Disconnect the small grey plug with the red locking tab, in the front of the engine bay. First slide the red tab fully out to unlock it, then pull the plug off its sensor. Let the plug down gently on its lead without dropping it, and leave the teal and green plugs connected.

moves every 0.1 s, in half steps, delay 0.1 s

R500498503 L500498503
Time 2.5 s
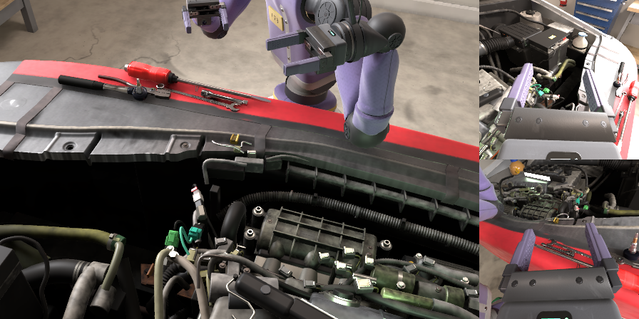C546 R488636477517511402401502484068e489677553 L518607408405507470470506595068e568659427

L493506502506494499500
L482516501514486495500
L471524498519480495500
L467528497523476493500
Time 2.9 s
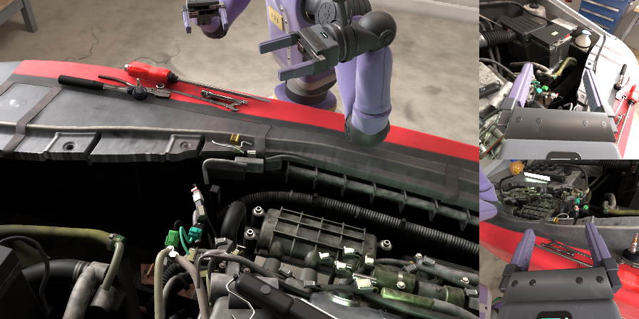C546 R488636477517511402401502484068e489677553 L514610408408512464463500593068e569659427

L467530497525476491500
L468532498523476493500
L467532500523476493500
L467530500523476493500
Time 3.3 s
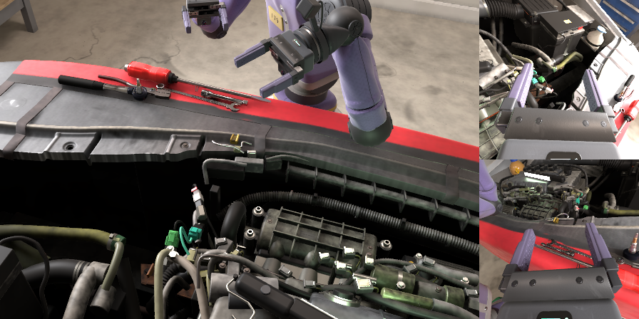C546 R488636476517511402401502484068e489677553 L506617407417525450446486583068e569656426

L467530500526476492500
L467530500526476492500
L468532498523474493500
L470532500523474493500
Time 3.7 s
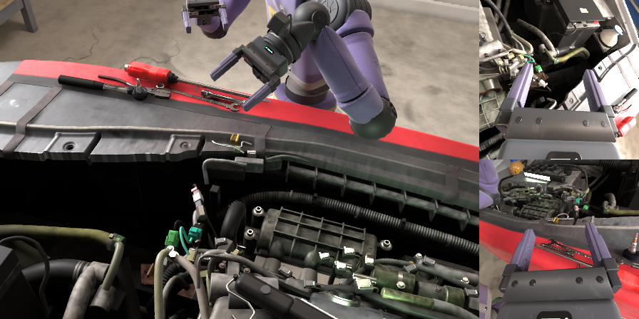C546 R488636476516511402401502484068e489677553 L498624406429540442431475568068e568648421

L470530500526476492500e453476489
L469530501526476492500e448482492
L470530502525476491500e441490498
L470530502523476490500e439492501
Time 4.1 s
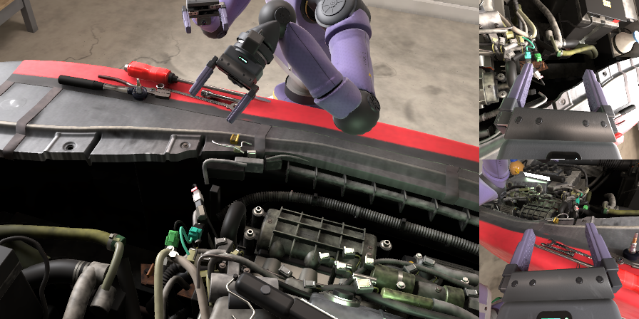C546 R488636476516511402401502484068e489677553 L491632405444555439418468547068e559642419

L473528502521476489500e445488503
L478526503519476485500e448484505
L484524505517478481500e452480506
L488522506517478478500e463466502
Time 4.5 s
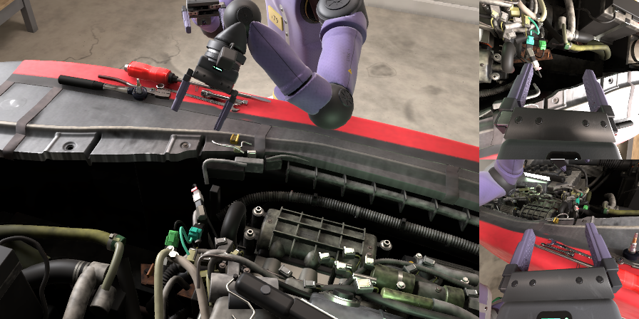C546 R488636477516511402401502484068e489677553 L485638405462570440407472526068e547639419

L492520504516478477500e469454501
L496518505514480475500e476448502
L501516506512482474500e472446506
L504512505511484473500e469450511
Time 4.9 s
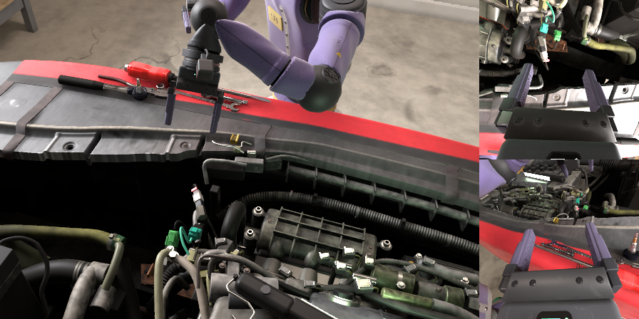C546 R488636477517511402401502484068e489677553 L483644406486582445401489507068e540630420

L505512506509484472500e469452514
L508510506509484469500e467456517
L509508505509486469500e463462522
Re502498501 L511506506509486469500e460466525
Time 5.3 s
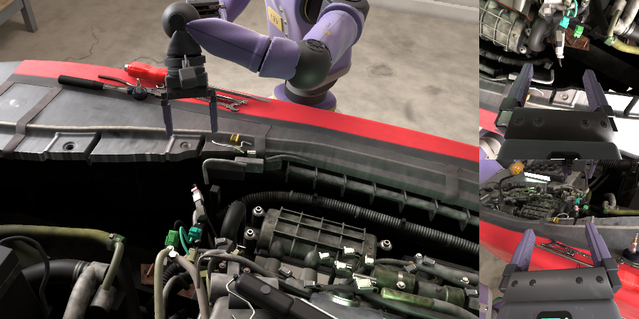C546 R488636477517511402401502484068e489678552 L484646406513586451401512495068e534619423

L512508507509486469500e458470531
L509508507509486469500e452480536
L508504506508488471500e452486539
L508504506507488475500e452494539
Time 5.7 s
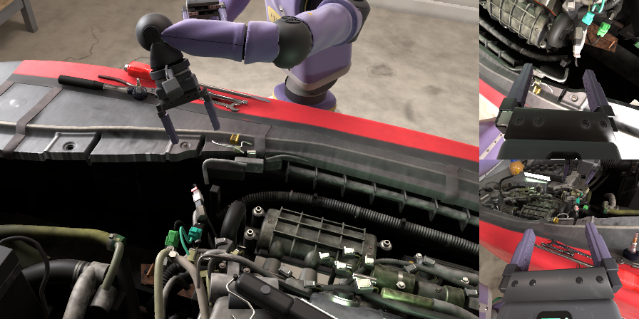C546 R488636477517511402401502484068e489678553 L486649407539583460408536486068e525612429

L506502505504492485500e465498529
R503500502
L505498504
L505498504500500500500
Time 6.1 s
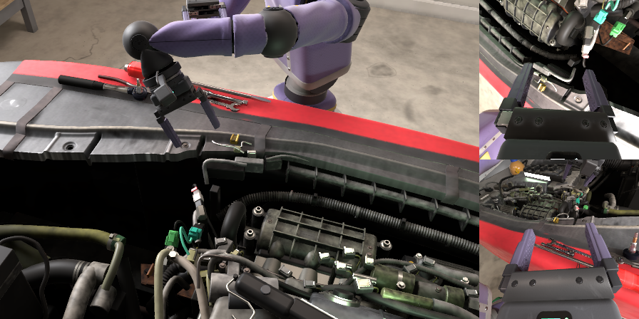C546 R488636477517511402401502484068e489677553 L486649407548580464412545483068e520611434

hold
hold
R502504501e492502507 L503506502
R500520500e470498535 L503520502e490524503
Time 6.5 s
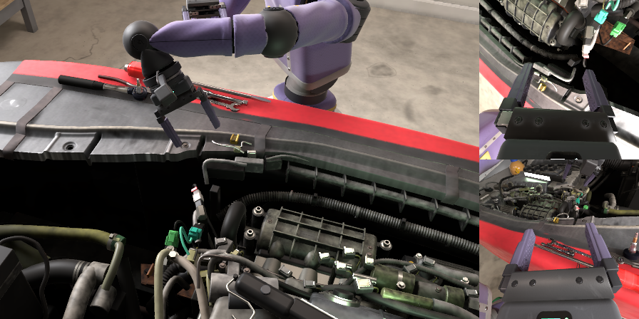C546 R488637477517511402401502484068e489677553 L486649407548580464412545483068e520611434

R496538499501500498500e465508541 L502536504500500497500e490538500
R493554499501500496500e486530525 L502548504e490544497
R494560498501500496500e501546508 L503550502e495544494
R497556498502500497500e500548500 L504544501e496542492
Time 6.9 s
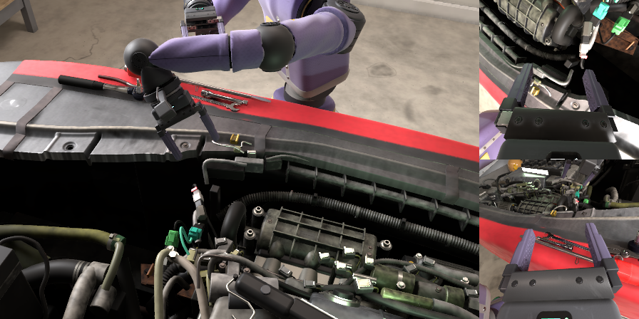C546 R486647476517511402401504484068e485681560 L486659407549579464413546483068e519617433

R497546498502500497500e494544495 L504534501e496538495
R497528500e486534489 L505518504500500503500e496530495
hold
hold
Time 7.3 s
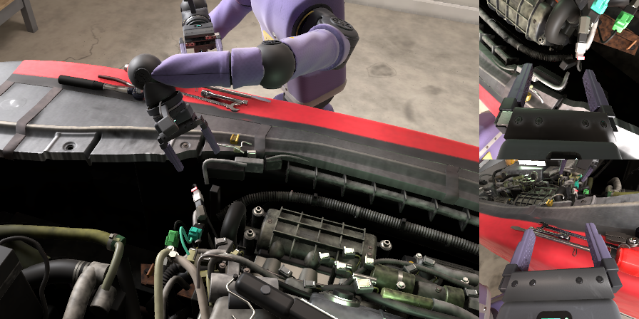C546 R485656475517513402402506484068e484690559 L486665407548580464412545483068e520625430

hold
L503500502
hold
L500506503498500499460
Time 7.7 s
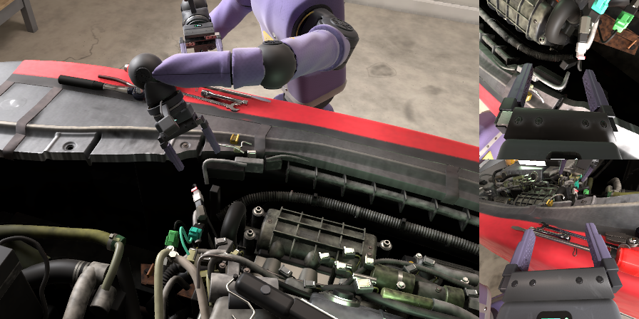C546 R485655475517512402402506484068e484691559 L487665407548580464412545483068e520625430

L494520501500498497460
L486536495501496496460e460524525
L481550493501496493470
L484550495499498494500
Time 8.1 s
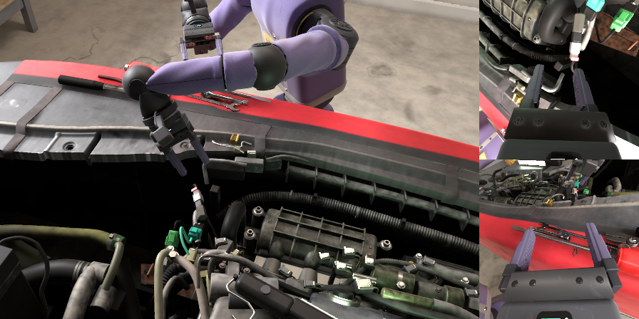C546 R485655475517513402402506484068e484691559 L484671406552578465414548481032e516627432

L496540495500498497500
L508530493
L516522492
L516516495
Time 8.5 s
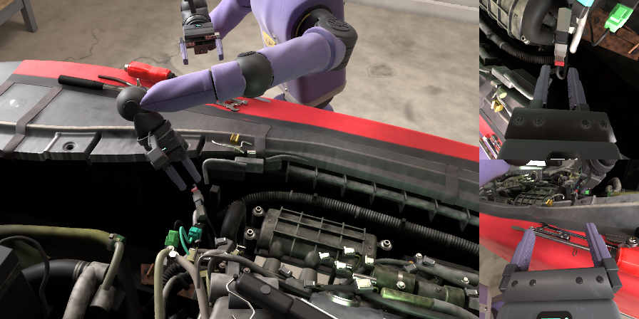C546 R485655476517512402402506484068e484691559 L483679404554577466416550480024e511634436

L510508500
hold
L505498504
hold
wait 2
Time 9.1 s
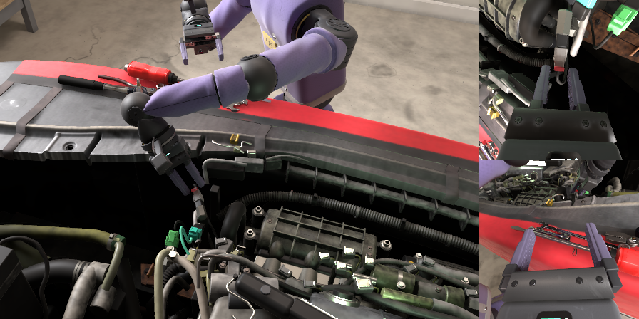C546 R485655475517512402402506484068e484691559 L484681403554577466416550480024e513635434

hold
L508498503
L509496505
hold
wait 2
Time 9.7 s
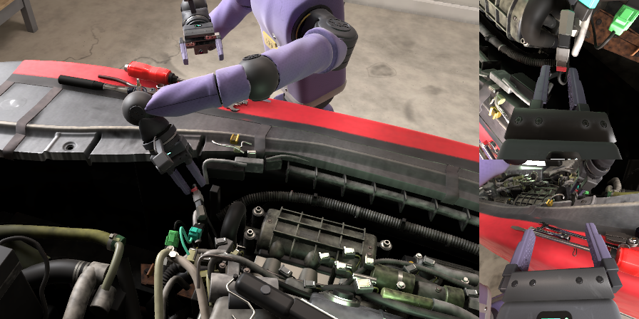C546 R485655475517512402402506484068e484691559 L485681404554577466416550480024e514634433

L502500504
L500498503498500499497
hold
L503498502500500500497
hold
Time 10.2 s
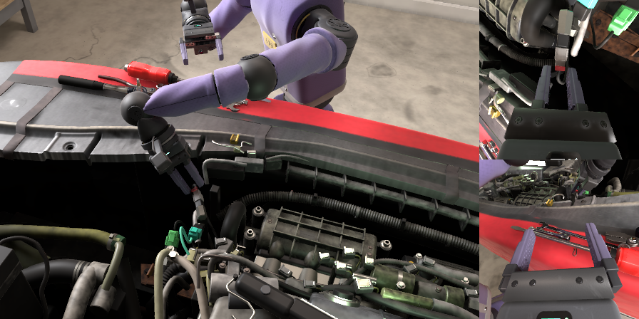C546 R485655475517512402402506484068e484691559 L484681404554577466416550480021e513635434

L505498504500500500497
hold
L506498502500500500497
hold
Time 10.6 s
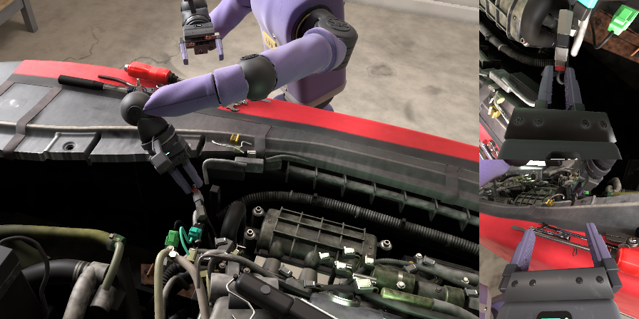C546 R485655475517512402402506484068e484691559 L484681404554577466416550480015e513635434

L506498502500500500497
hold
L505498504
L504498505
L504498508
L503498512
L503498512
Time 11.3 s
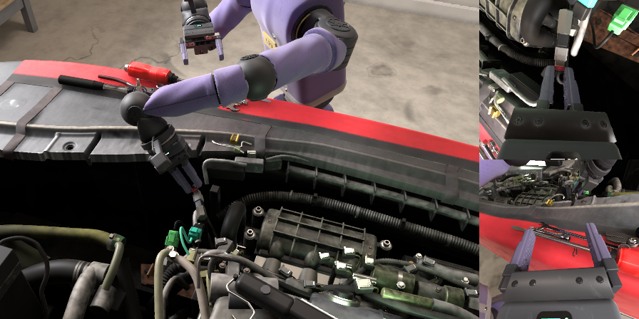C546 R485655475517513402402506484068e484691559 L484681404554577466416550480012e513635434

hold
L504498505500500500514
hold
hold
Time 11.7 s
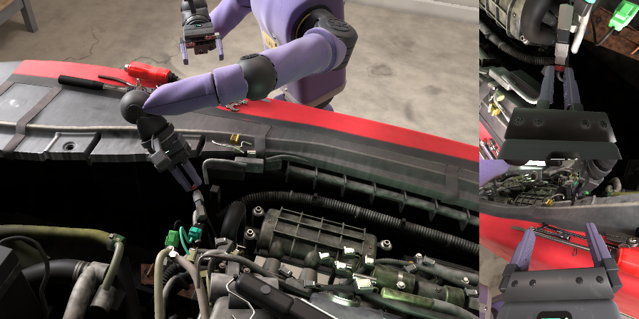C546 R485655475517512402402506484068e484691559 L484681405554577466416551480012e513635434

hold
L506500502
L509502495
L513504487
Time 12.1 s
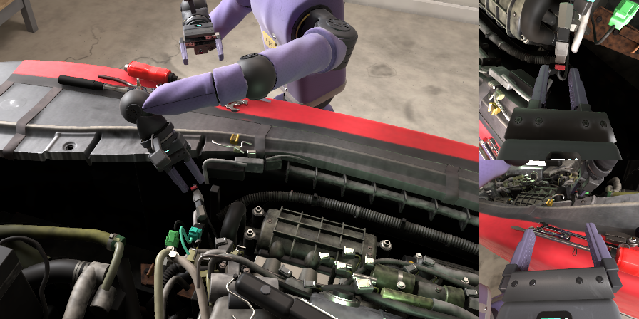C546 R485655476517512402402506484068e484691559 L484681405554577466416551480026e513635434

L513506483
L513504483
L512504484
L513504487
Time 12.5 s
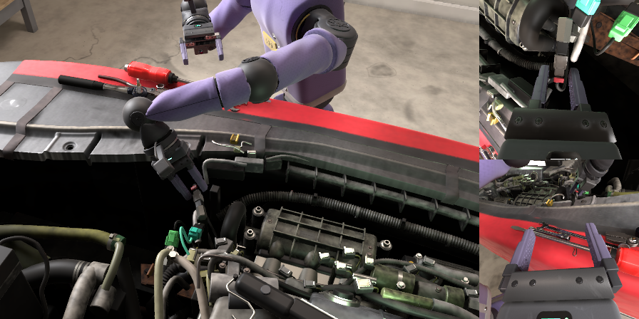C546 R485655475517512402402506484068e484691559 L485682401554577466416551480026e514636433

L509502495
hold
hold
hold
hold
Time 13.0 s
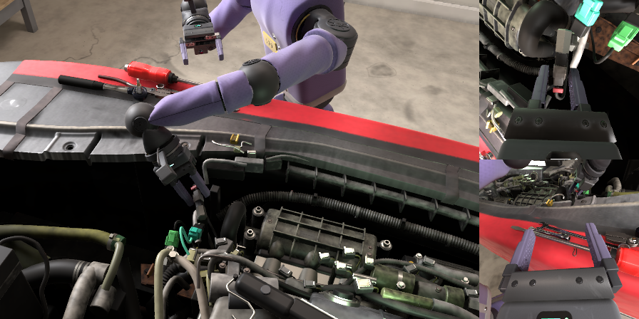C546 R485655475517512402402506484068e484691559 L486683399554577466416551480026e514636432

L505498504499500502474
hold
L503498502500500500500
hold
L502498507
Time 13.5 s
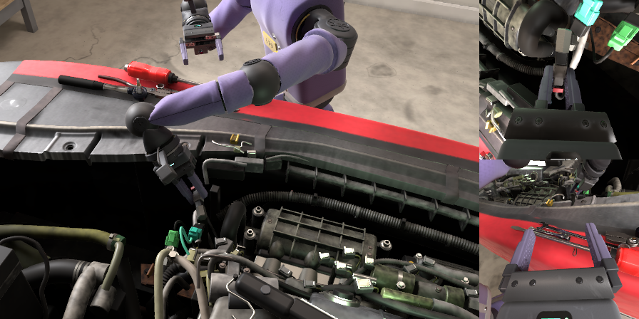C546 R485655476517512402402506484068e484691559 L486683399554577466416550480015e514636432

L502498514
L500498520
L499498527
R502498507 L500498530
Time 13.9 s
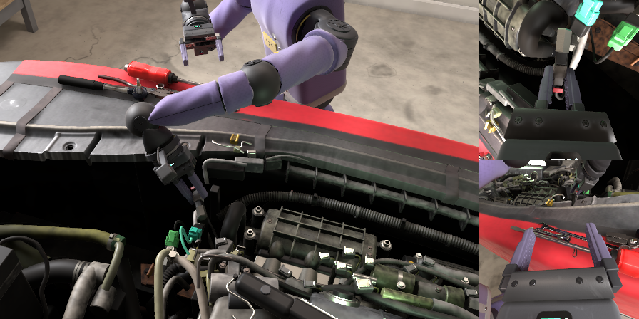C546 R485655475517513402402506484068e484691559 L486683399554576465416550480015e514636432

R501498506 L500498523
L504498505
hold
R502500501
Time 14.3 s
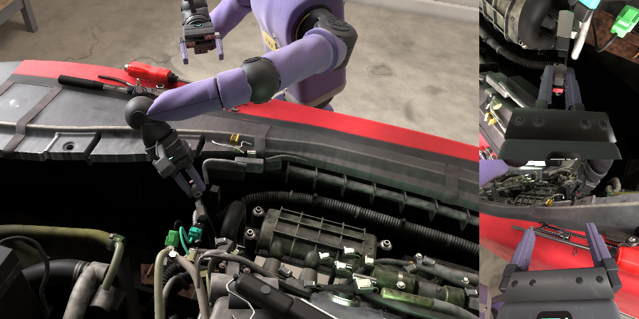C546 R485655476517512402402506484068e484691559 L485683403554577466416550480015e514635432

L505498504
hold
R502498501 L509494505496494505500
L518486506493484512500
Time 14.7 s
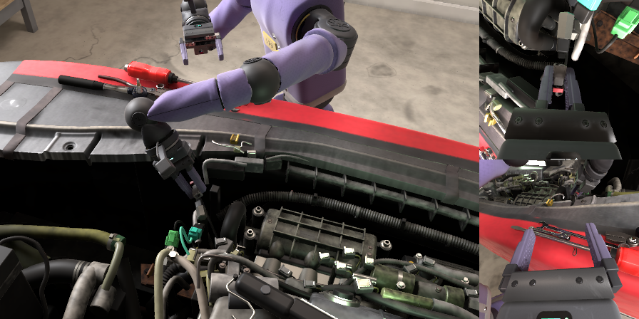C546 R485655476517512402402506484068e484691559 L486683402554577466416550480015e514635432

L526480505489478517500
L529480505488474519500
L529482502488474519500
L530484498488474519500
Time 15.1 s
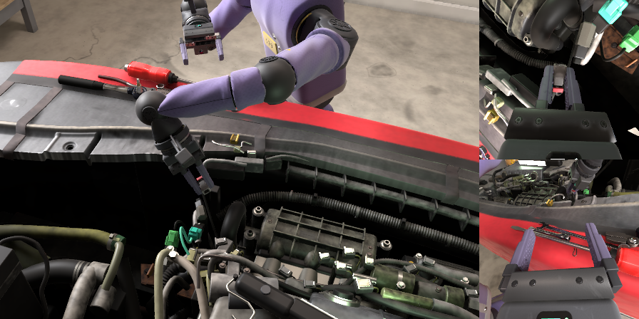C546 R485655475517512402402506484068e484691559 L490680403550580468415538464015e522631427

L531486493488474519500
L531490489488474519500
L533492483488472519500
L533494480487474520500
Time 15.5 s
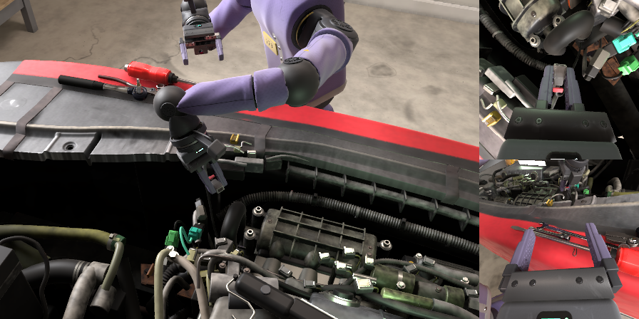C546 R485655475517512402402506484068e484691559 L496677401544585469420521444015e532628422

L532496479487474520500
L533496477488474519500
L533496477487474517500
L534496479487474517500
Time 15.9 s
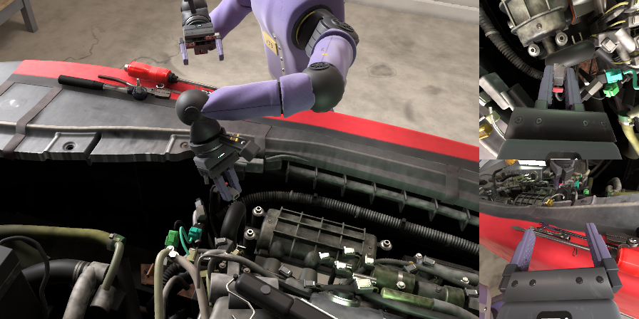C546 R485655475517512402402506484068e484691559 L503677395536588469431503427015e542628419

L532500482488476519500
L528506484489478517500
L523514487490480513500e520504497
L519520492493486509500
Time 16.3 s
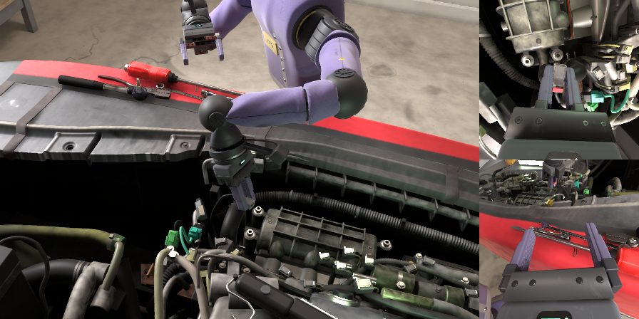C546 R485655475517512402402506484068e484691559 L510677390530590468447487416015e551630417

L514522495494490508500
L511524499495492506500
L511524499496492505500
L511522499496492505500
